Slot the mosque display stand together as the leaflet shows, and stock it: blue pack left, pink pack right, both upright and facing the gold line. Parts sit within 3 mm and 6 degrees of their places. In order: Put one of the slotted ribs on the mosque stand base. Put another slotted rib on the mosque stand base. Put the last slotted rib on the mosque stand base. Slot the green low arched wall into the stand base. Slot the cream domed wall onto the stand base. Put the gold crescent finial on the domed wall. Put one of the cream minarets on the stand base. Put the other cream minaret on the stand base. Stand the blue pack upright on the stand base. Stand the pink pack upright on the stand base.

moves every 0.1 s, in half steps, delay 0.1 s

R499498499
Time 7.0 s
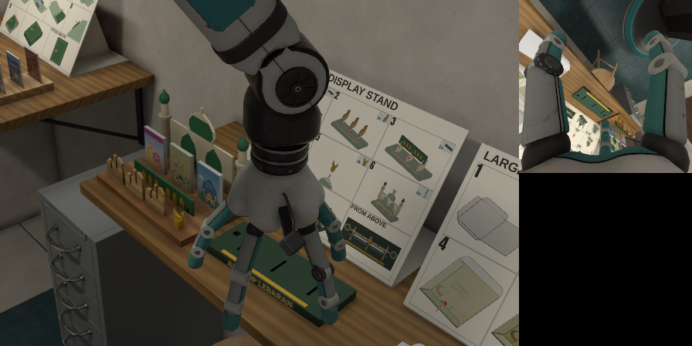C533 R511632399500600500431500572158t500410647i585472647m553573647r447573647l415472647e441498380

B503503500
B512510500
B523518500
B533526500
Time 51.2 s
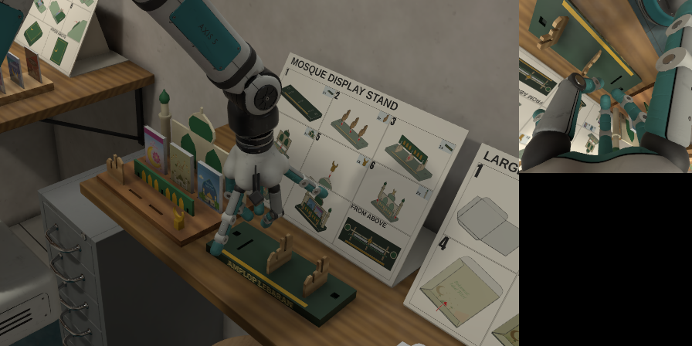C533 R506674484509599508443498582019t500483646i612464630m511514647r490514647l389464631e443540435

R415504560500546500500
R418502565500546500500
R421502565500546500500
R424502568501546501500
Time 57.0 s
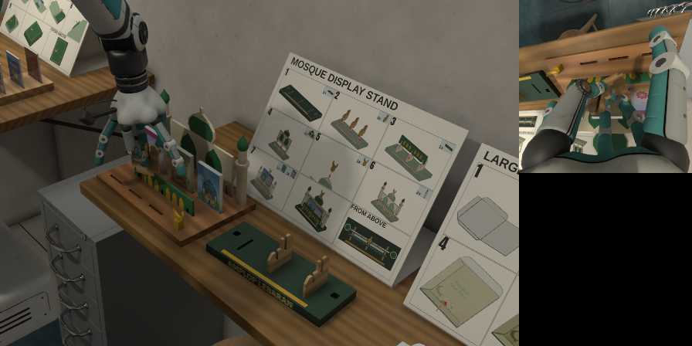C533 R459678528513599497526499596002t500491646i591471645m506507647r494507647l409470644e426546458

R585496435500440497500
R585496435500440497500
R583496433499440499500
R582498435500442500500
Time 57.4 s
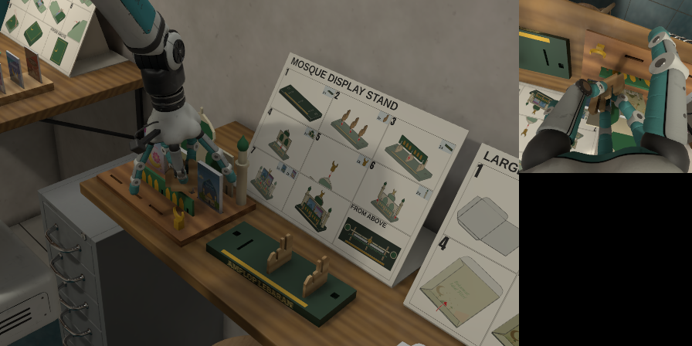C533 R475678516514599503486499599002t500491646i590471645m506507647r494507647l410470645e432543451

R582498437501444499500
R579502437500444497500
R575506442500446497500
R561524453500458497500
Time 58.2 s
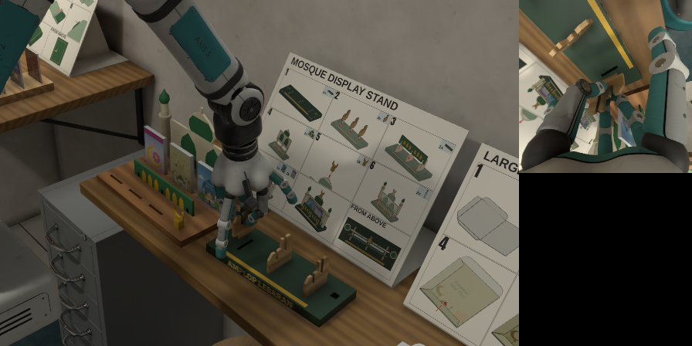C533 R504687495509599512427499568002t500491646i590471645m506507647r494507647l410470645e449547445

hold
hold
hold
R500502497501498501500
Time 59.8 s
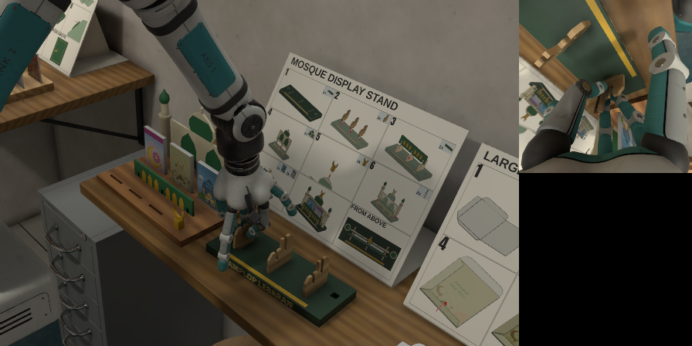C533 R504692495508599512426498568002t500491646i590471645m506507647r494507647l410470645e451549446

R497490497
R500488497
R501488499
hold
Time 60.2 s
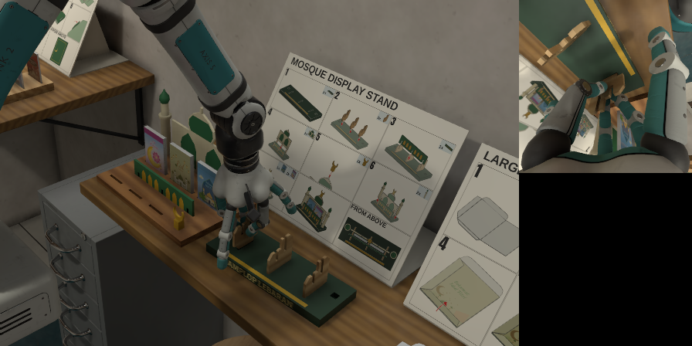C533 R504690495508599512426498568002t500491646i590471645m506507647r494507647l410470645e450548445

hold
hold
R499498499501498499500
hold
R500502497
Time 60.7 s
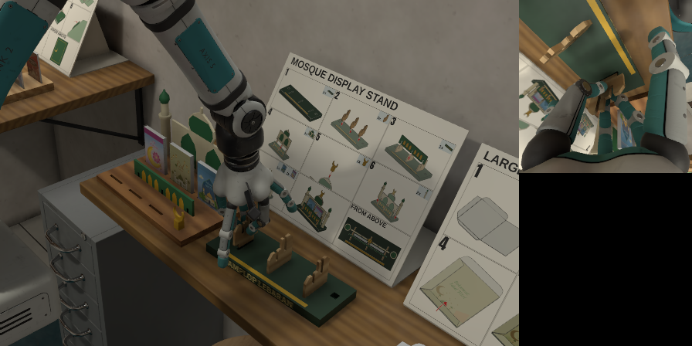C533 R504690495509599512426498567002t500491646i590471645m506507647r494507647l410470645e450548445

R500504497
R500504497
R500504497
R500506497
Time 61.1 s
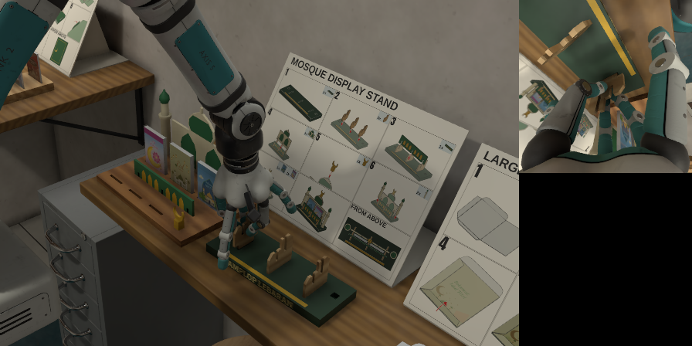C533 R504691495509599512426498567002t500491646i590471645m506507647r494507647l410470645e451549446

R499506499
hold
hold
R500498497
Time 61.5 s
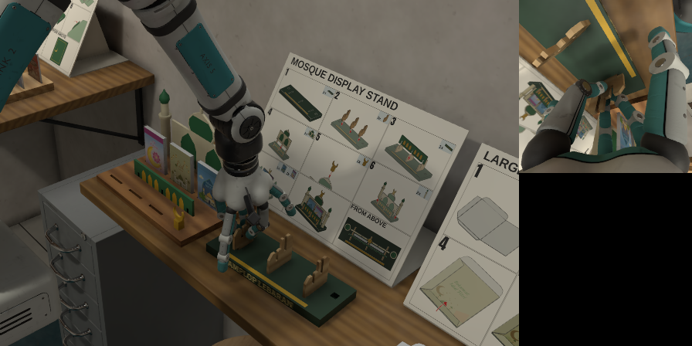C533 R504692495509599512426498567002t500491646i590471645m506507647r494507647l410470645e451549446

hold
hold
R501500499
R501502499
R500506497
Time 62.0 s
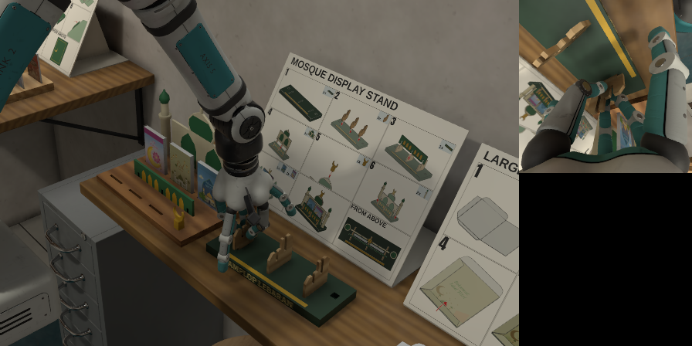C533 R504692495509599512426498567002t500491646i590471645m506507647r494507647l410470645e451549446

R500508497
hold
Rt500508496i499500500m494494495r506493495
Rt500503499m498498499r502498499
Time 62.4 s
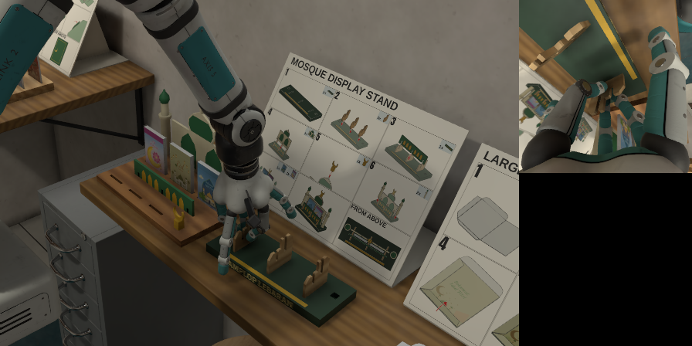C533 R504693495509599513426498567002t500491646i590471645m506507647r494507647l410470645e452550447

Rt500499500i501500500m500501500r499500500
Ri501500500r500501500
Rt500499499m500500499r500501499
Rm500501499r500501499
Rt500497500m501502500r498502500
Rt500493500i507497496m504505500r496505500l492498496
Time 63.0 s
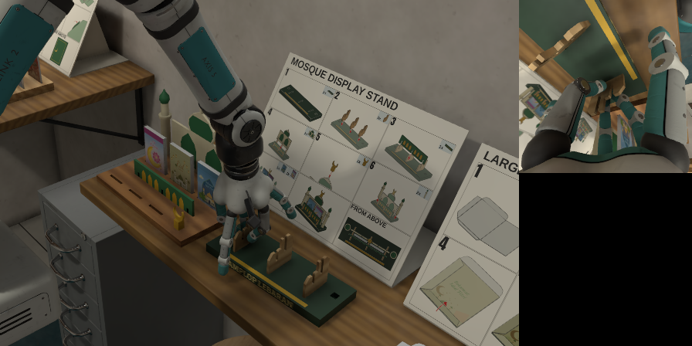C533 R504694495509599512426498567007t500489646i590471645m507509647r493509647l410470645e452550447

Ri513495492m503505499l487496492
Rt500497500i513495492r498504499l484495489
Ri512496491l487496491
Ri510497492r500501500l490497492
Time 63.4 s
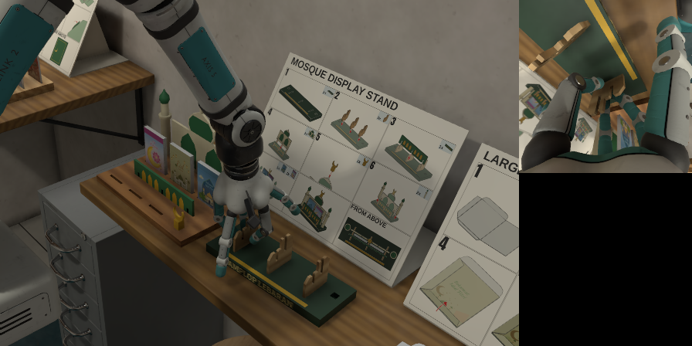C533 R504694495509599512426498567018t500482646i601467639m510513646r489513647l399467638e452550447

Ri508498493l494498495
Rl497499497
Ri503499497
hold
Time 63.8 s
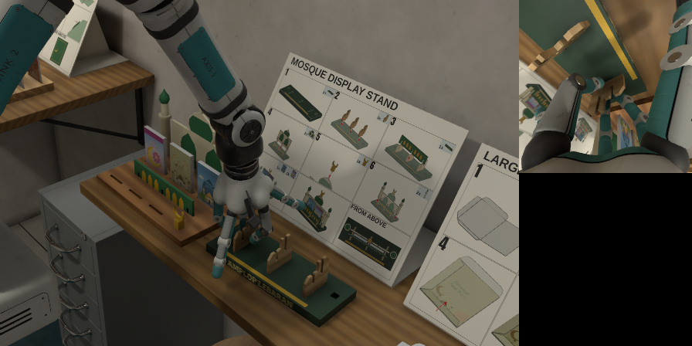C533 R504694495509599512426498567019t500483647i611464631m511514646r489514647l391464632e452550447

Rl496499496
R500496497
R500484497
R499468499
R497444497500502500500
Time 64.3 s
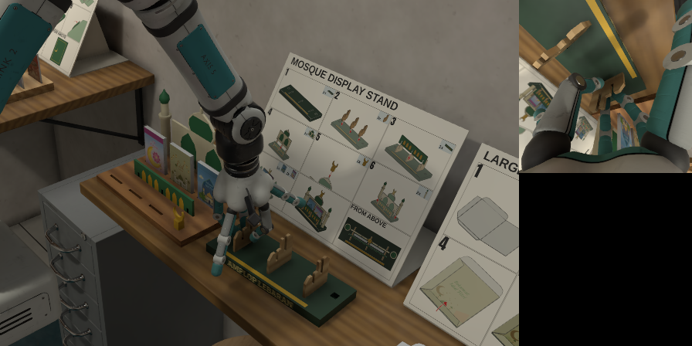C533 R504691495509599512426498567019t500483647i613463629m511514646r489514647l390464631e451549446

R494426497500504500500t500501500m499499500r501499500l498499498
R484426496500514503500t500503499i499500501m499499499r502498499
R472440495499526504500t500506497i497501503m497496498r504496497l501500500
R459466499500540506500t500501500i501500500m499500500r501499500l498499498
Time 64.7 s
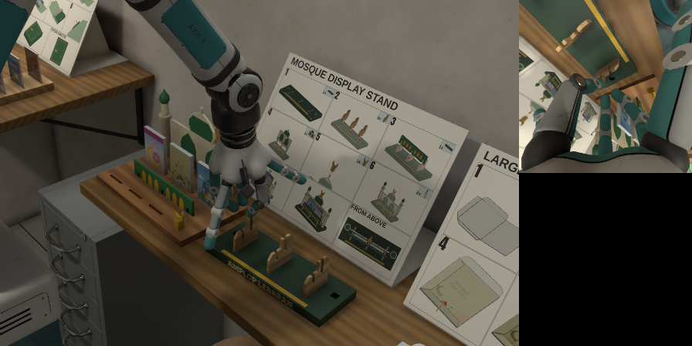C533 R500676494509599511434497575014t500486645i612464630m509513646r491512646l390464632e441541439

R448490508500552506500t500498501i501500499m500500501r499501501l496499496
R444502524502562507500l496499496
R446506539502566507500i501500499l497499497
R449508548503568508500i502499498l497499497
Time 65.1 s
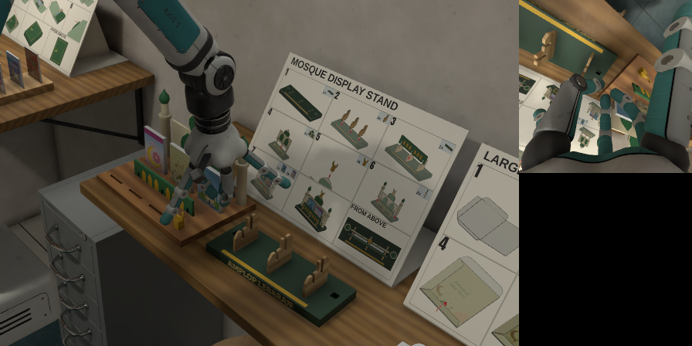C533 R490675498509599509467495594016t500484646i610464632m509513646r491513646l390464631e437539440

R452506553503570508500l497499497
R452506556504570507500i503499497l497499497
R453506558507570507500
R455506559509570505500
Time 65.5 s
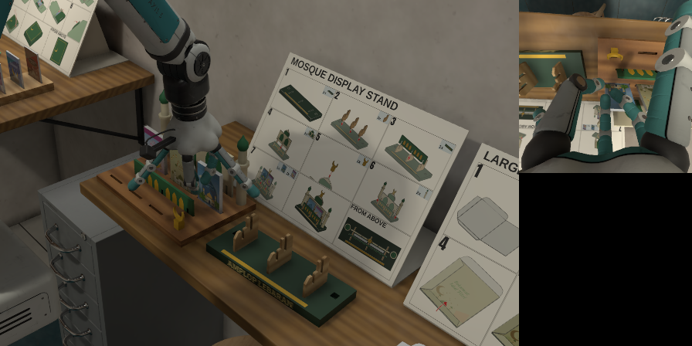C533 R478677512507599507526491596016t500484646i611464631m509513647r490513647l389464631e434542448

R456508558507568504500
R457518553507562504500
R463524545507554504500
R477528527506534503500
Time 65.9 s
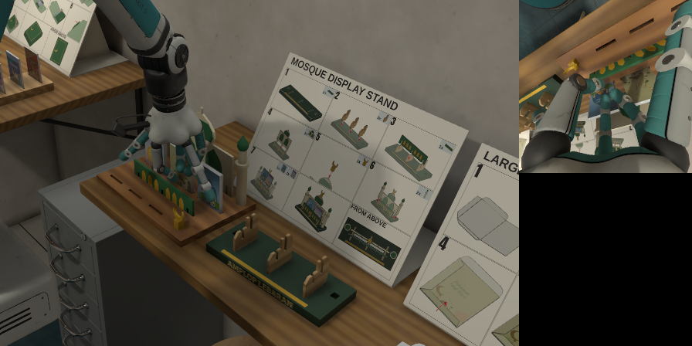C533 R469681525508599508567489573016t500484646i611464631m509513647r490513647l389464630e431546456

R489526512503516500500
R497516503
hold
hold
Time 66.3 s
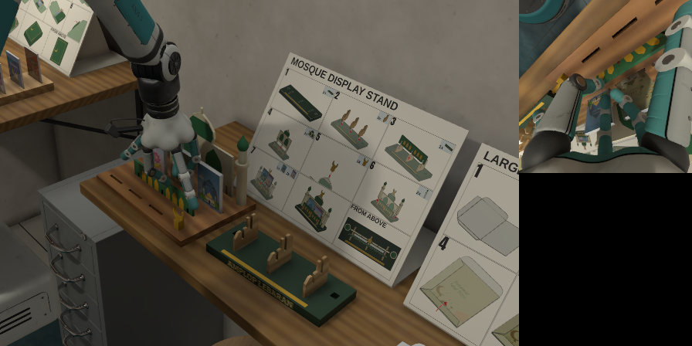C533 R467685527509599508572488568016t500484646i611464631m509513647r490513647l389464630e432548459

hold
hold
R500512497
R501526496
R501532496501500499500
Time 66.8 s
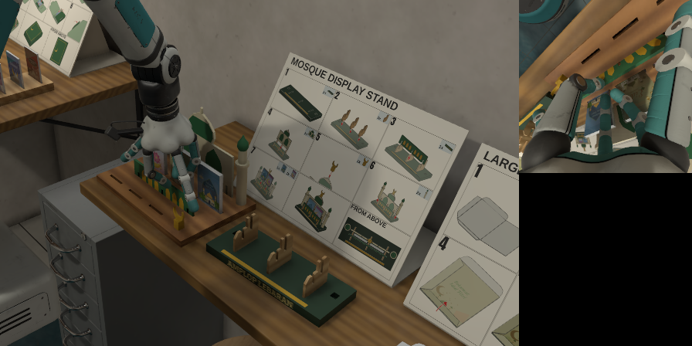C533 R467688527509599508572488568016t500484646i611464631m509513647r490513647l389464630e433549460

R500528497
R500516497
R500504497
hold
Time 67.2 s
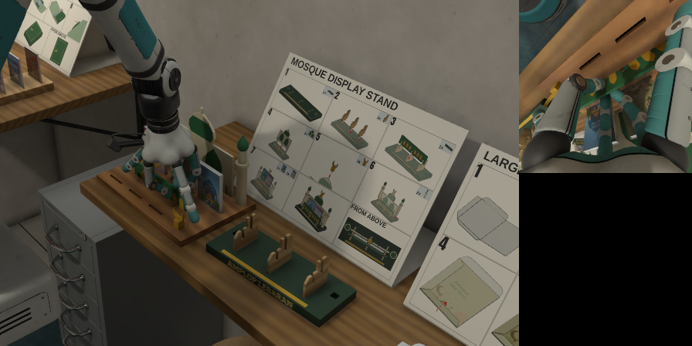C533 R467692526510599509572487568016t500484646i611464631m509513647r490513647l389464630e434551463

Rt500501500i502499498m499499500r501499500l499500499
Rt500505500m497496500r503496500
hold
Rt500505500m497496500r503496500
Rt500505500m497496500r503496500
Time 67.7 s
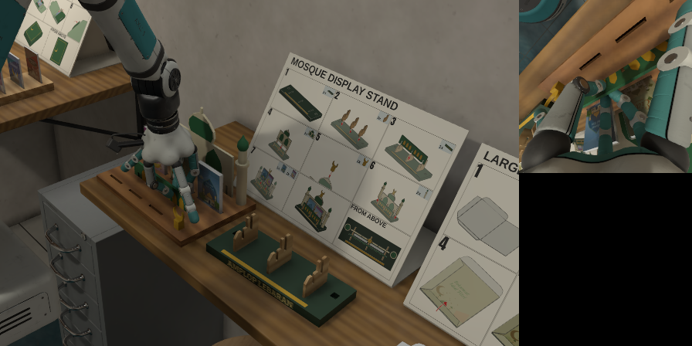C533 R467692526510599509572487568008t500488646i613463629m507510647r492510647l390464632e434551462

Rt500505500m496495499r504495499
Rt500501500m497497500r504495501
Rt500508495i499500501m494493495r506493495l499500499
Rt500516488i496501504m490487489r510487488l502500501
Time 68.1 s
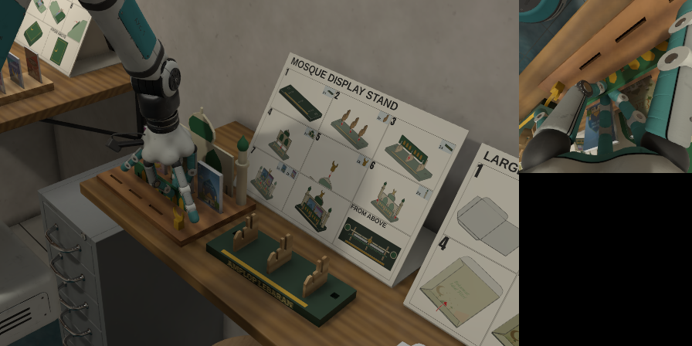C533 R467692526510599509572487568004t500490647i613463629m507508648r494508649l390464632e434551462

Rt500521485i493502506m487484485r513484484l504501504
Ri493503506r512484486l505502504
Rt500519487i494502505m489485487r512485487l505502503
Ri494502505l505502504
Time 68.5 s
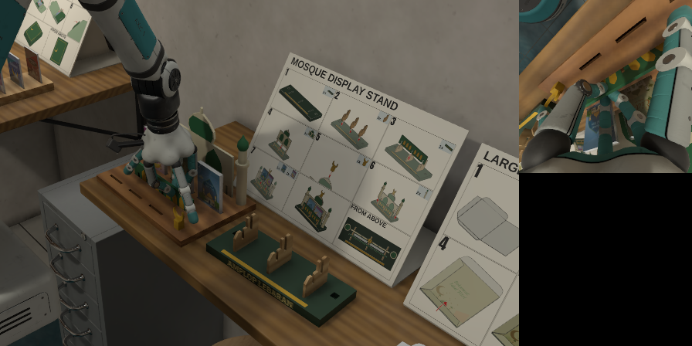C533 R467692526510599509572487568002t500492646i605466636m506507647r494507647l397467637e434551462

Ri494502504l506502504
Rl507502504
R500496497i497501502l503501502
R500484497i495502503l504501502
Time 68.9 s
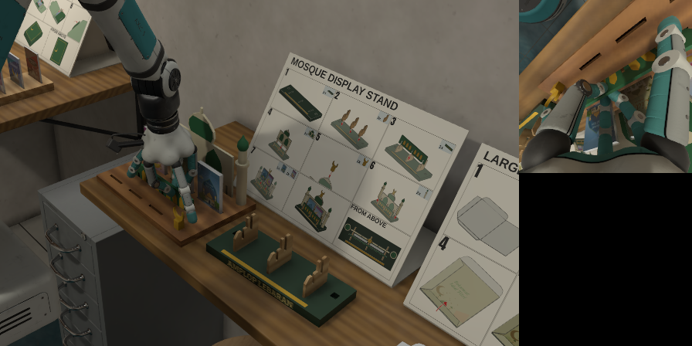C533 R467692526510599509572487568002t500492646i599468640m506507646r494507647l404469642e434551462

R500470497
R500452494
R501438487i496501502r511485488l503501501
R504442470
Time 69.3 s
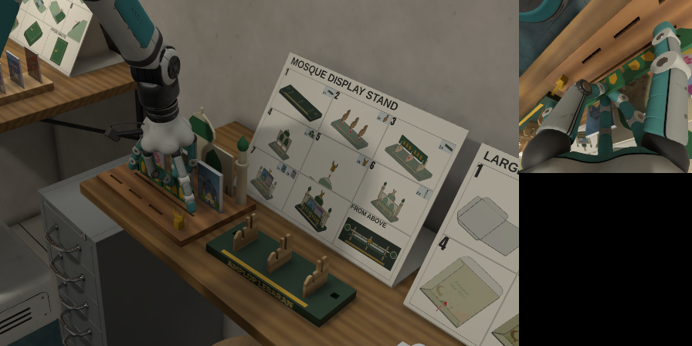C533 R467685526510599509572487568002t500492646i595469643m506507646r494507647l407470643e432548459

R509456453t500519486i497501501l503501501
R523474439i497501501l503501501
R535490429500498503500
R552496425i498501501m488484487
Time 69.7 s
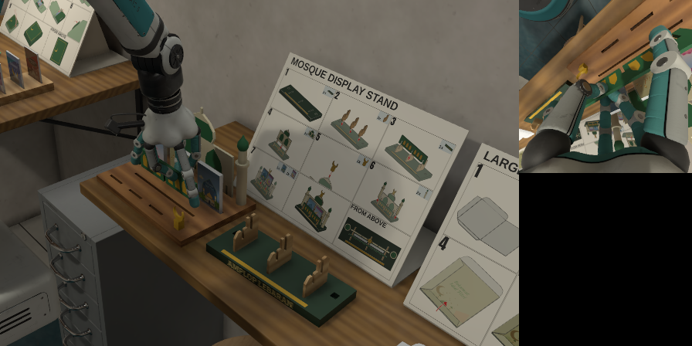C533 R471677515509599509572487568002t500492645i591471644m506508646r494507647l411471645e430541449

R566494428499498501500
R572494431
R575494436500496500500
R576494438
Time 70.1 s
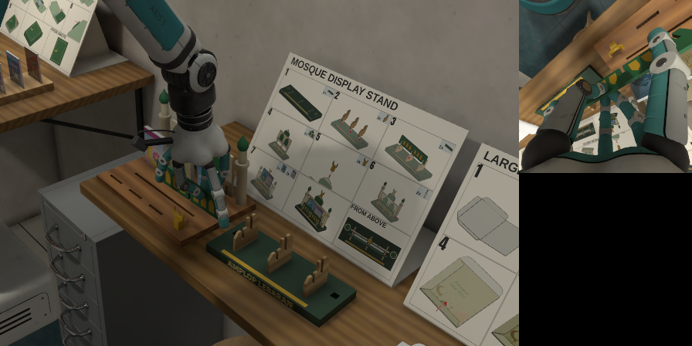C533 R488676498507599509571488570002t500493645i589471645m506508646r494507647l411471645e436539441

R579494438497498500500
R579496438497498500500
R578496439
R578494439500498500500
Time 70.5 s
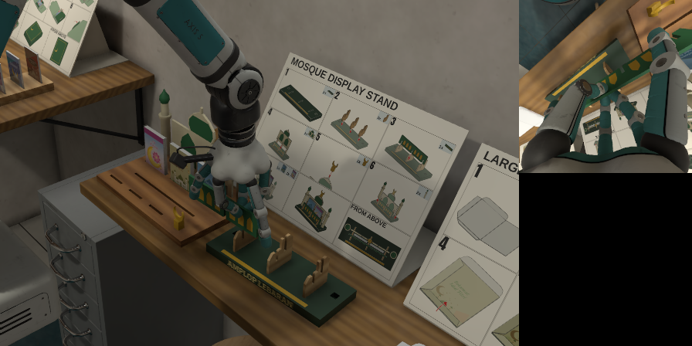C533 R503675487507599508570489571002t500493645i589471645m506508646r494507647l411471645e442540437

R576496438r511486488
R568500443499498501500
R558502453
R539508468
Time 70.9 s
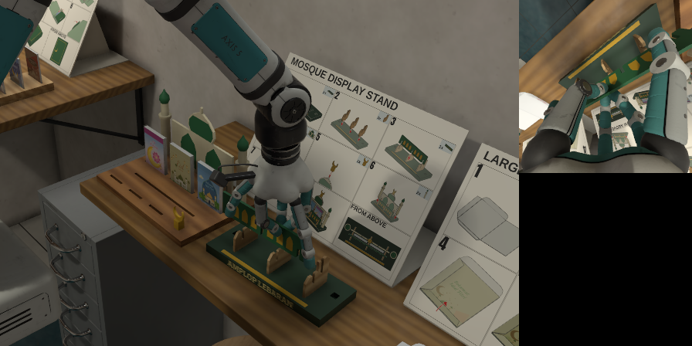C533 R519675474505600508568490572002t500493645i589471645m506508646r494508647l411471645e450543433

R522512483
R507508493
R500502497
R499498499
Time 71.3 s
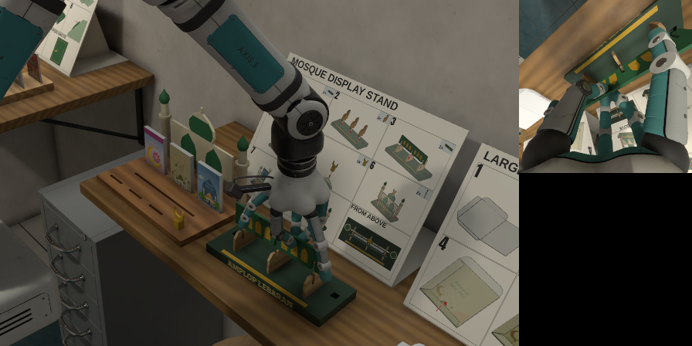C533 R524677471506600508569490572002t500493645i589471645m506508646r494508647l411471645e454545432

hold
Rr511486489
R500504500
R500508500501498501500
R501508499
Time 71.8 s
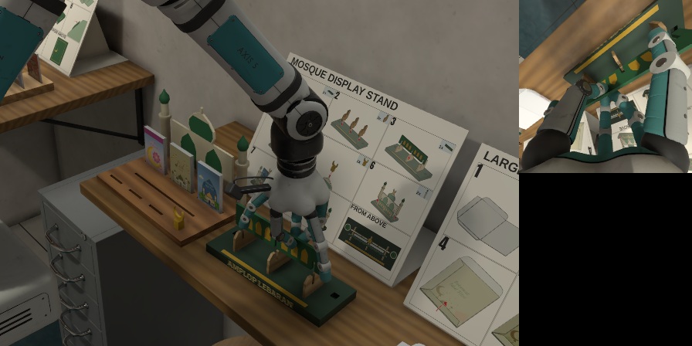C533 R524678471505600508568490573002t500493645i589471645m506508646r494508647l411471645e455546433

R500504497501500501500
R499504499
R499506499
R499510499
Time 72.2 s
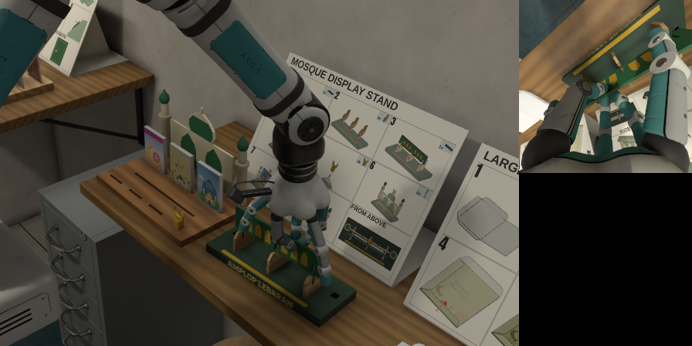C533 R524680471504600509568490573002t500493645i589471645m506508646r494508647l411471645e456546433

R499514499
R499516499t500519486r511487490
R500516497
R500512497
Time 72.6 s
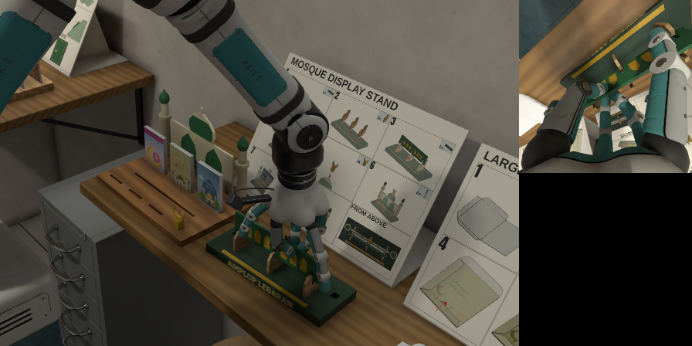C533 R524684471504600509568490573002t500493645i589471645m506508647r494508647l411471645e458548434

R499508499
R499506499
R499506499
hold
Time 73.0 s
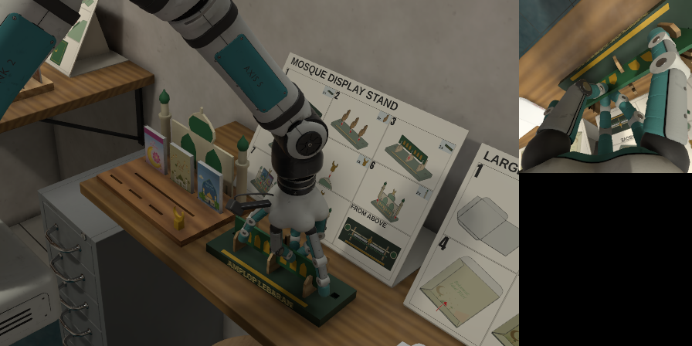C533 R524686471504600509568490573002t500493645i589471645m506508647r494508647l411471645e458549434

hold
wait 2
R499500499
R498502496500502497500
R498506496
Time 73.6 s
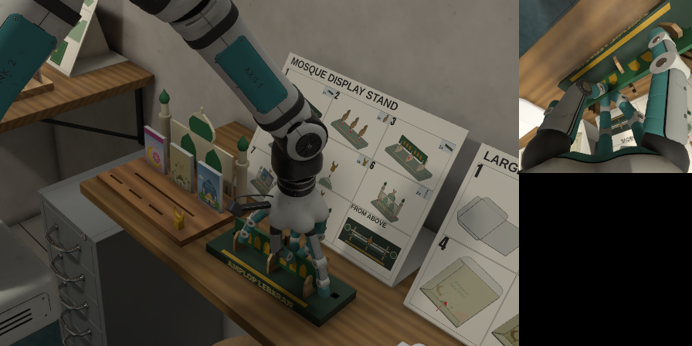C533 R524686471505599509569490572002t500493645i589471645m506508647r494508647l411471645e459549434

R497508497
R499512499
R499512499
R499508499
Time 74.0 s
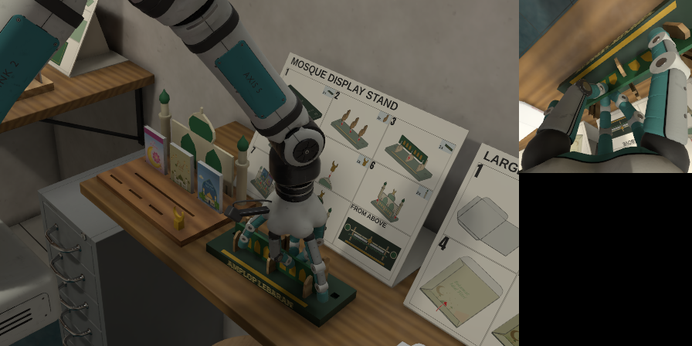C533 R524689471506599509569490572002t500493645i589471645m506508647r494508647l411471645e459550435

R499506499
hold
Rt499515490m490487490r508490493
Rt500505497m497495497r503497498
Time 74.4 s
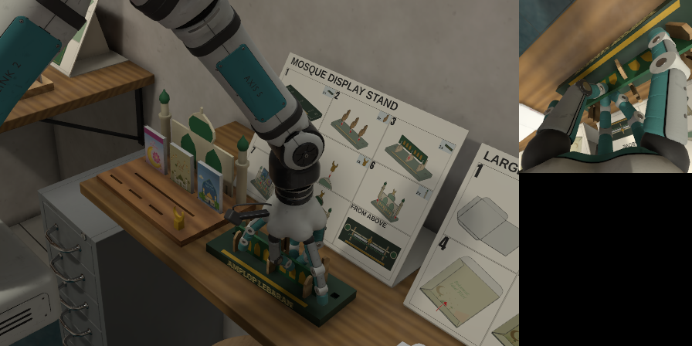C533 R524690471506599509569490572003t500492645i589471645m506508647r494508647l411471645e460551435

Rt500499500m501500500r500501500
hold
Rt500500499m500500499r500500499
Rt500499499m500500499r500500499
Rt500497499i502499499m501502499r498502499l498499499
Rt500494501i509497495m502503500r497504500l491497495
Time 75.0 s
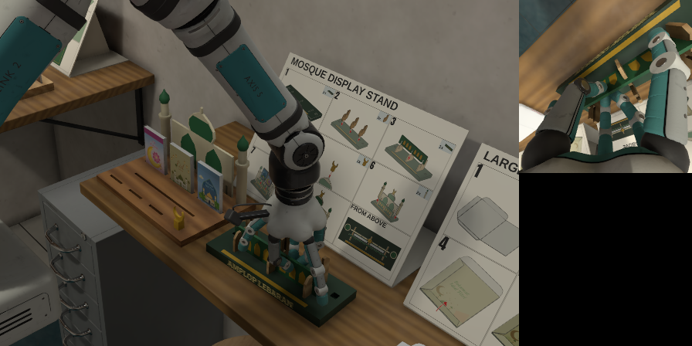C533 R524690471506599509569490572007t500490645i589471645m507510647r493510647l411471645e460551435

Rt500494501i515495491m502503500r498503500l487496493
Rt500497501i516495490r499502500l483495489
Rt500499501i514495490l486496491
Ri509497493l490497492
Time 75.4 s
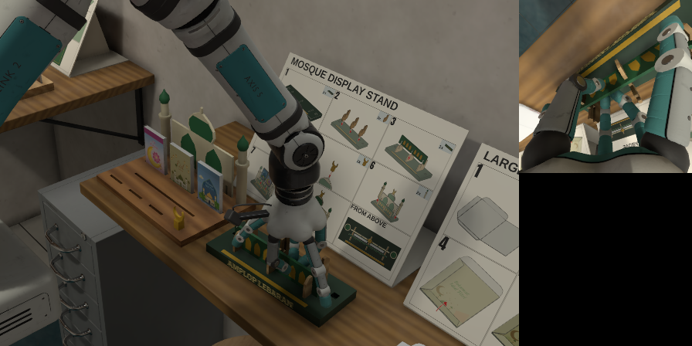C533 R524690471506599509569490572015t500484646i605466636m509513647r490513647l396466636e460551435

Ri505498495l494498495
hold
Ri502499498l496499496
R499496499l497499497
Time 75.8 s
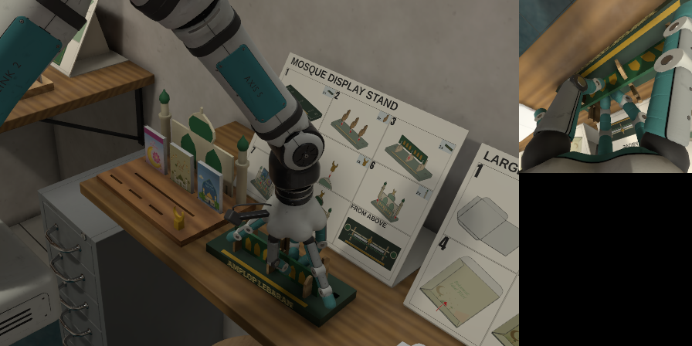C533 R524690471506599509569490572016t500484647i609465633m509513647r490513647l390464631e460551435

R499486499
R499472499l497499497
R497452503
R492436509t500498500m501501500r499501500
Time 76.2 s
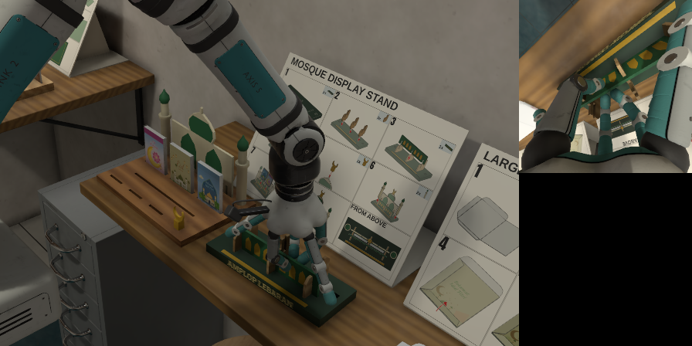C533 R524687471506599509569490572016t500484647i613463629m509513647r490513647l389464631e459549435

R478434526m501502500r499502500
R466442545
R456456563499502501500
R448468575
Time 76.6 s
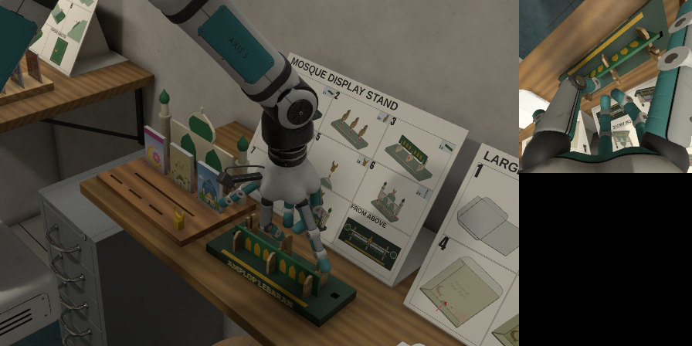C533 R519674477506599509569489572019t500482647i613463629m510514647r490514647l388464630e450543434

R444472576499502501500
R444472576
R444472576499502501500
R444472576
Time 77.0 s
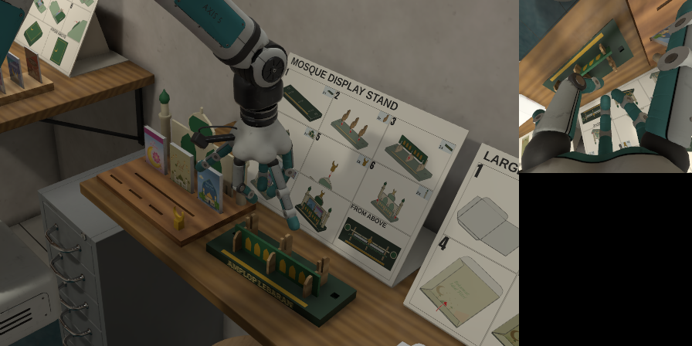C533 R506667496506600507570491571020t500482647i613463629m510515647r489515647l388464630e441541440

R444472576
R444474576499502501500
R445474578
R446474576
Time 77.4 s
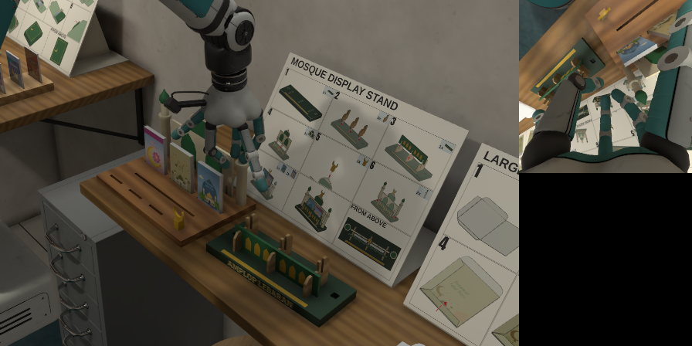C533 R493661514505600505571493570020t500482647i613463629m510515647r489515647l388464630e436541445

R451472577500502503500
R454472580
R462474586
R472476587500502500500
